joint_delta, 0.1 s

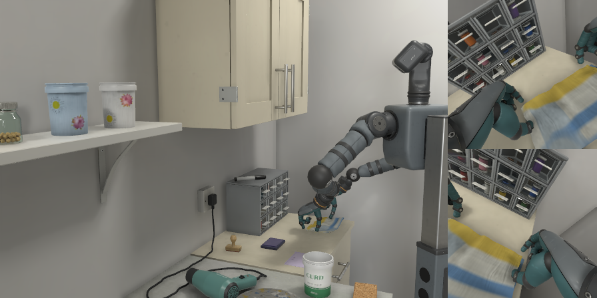R joints 54 3 -90 57 57 -30 23, 461 130 16, -13 18 -98, 75 67 2, 27, tips 16 18 124, 15 76 125, 6 43 74, -10 41 65, -22 40 58. L joints -17 56 -31 119 -8 -61 102, 329 274 16, 14 -14 -98, -80 -60 -2, 28, tips 16 -17 124, 15 -77 125, 6 -44 74, -10 -41 65, -22 -39 59. Torso joints 817. Camera -1285 1165 621, 94 -30 -15, -31 -95 -1

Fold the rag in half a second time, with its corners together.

R498493499485507507489503t499496500i500498500m500500501r500499501l500500500 L502496498492497504499504t499504500i500504501m500500500r500501501l500500500
